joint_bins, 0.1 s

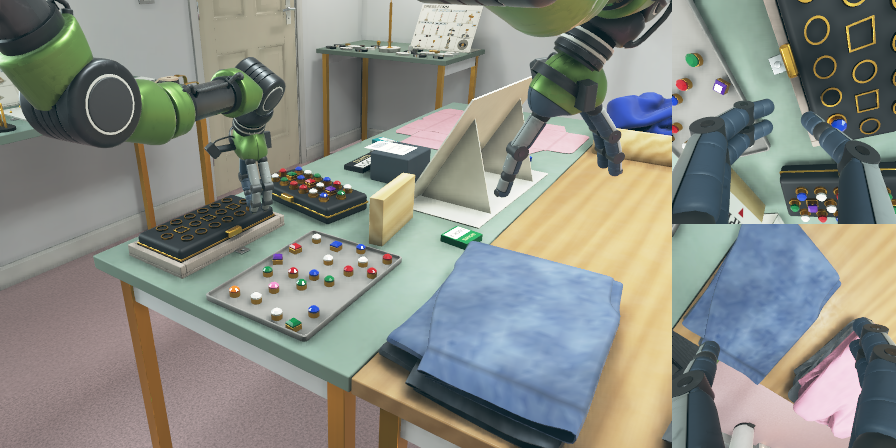R joints -13 58 32 25 -111 38, 724 -20 261, 18 6 -98, 91 -39 15, 126, tips 0 -75 146, 12 74 147, -12 74 147. L joints 26 21 68 -30 -72 -118, 550 499 88, -1 -10 -99, 11 99 -10, 27, tips 0 26 148, 12 -18 147, -12 -18 147. Torso joints 715. Camera 108 -409 503, 52 74 -42, 82 -57 -1

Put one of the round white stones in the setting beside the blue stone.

128 129 126 128 129 128 255 128 128 128 128 128 128 128 128 128 119 119 140 124 115 142 43 128 128 128 128 128 128 128 128 128 128
